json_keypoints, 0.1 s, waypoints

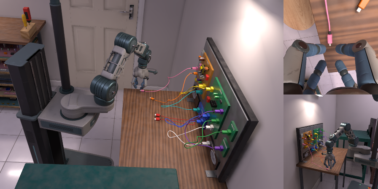R 352 442 56, -5 1 -100, -68 -73 3, 37, tips 0 -28 157, 28 0 157, 0 28 157, -28 0 157. Base. Camera 528 -918 1068, -9 78 -62, 98 18 9
{"arm": {"points": [357.8, 441.1, 175.9, 371.0, 463.1, 55.3, 332.3, 421.7, 56.8], "thumb": [0.0, -27.6, 157.0], "index": [27.8, 0.0, 157.2], "middle": [0.0, 28.0, 157.1], "ring": [-28.0, 0.0, 157.3]}, "base": [0.0, 0.0, 0.000]}

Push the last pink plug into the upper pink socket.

{"arm": {"points": [372.6, 443.8, 145.9, 385.6, 465.7, 25.3, 347.3, 424.7, 26.8], "thumb": [0.0, -27.3, 156.6], "index": [28.5, 0.0, 156.2], "middle": [0.0, 26.5, 157.0], "ring": [-26.5, 0.0, 157.2]}, "base": [0.3, 0.0, 0.001]}
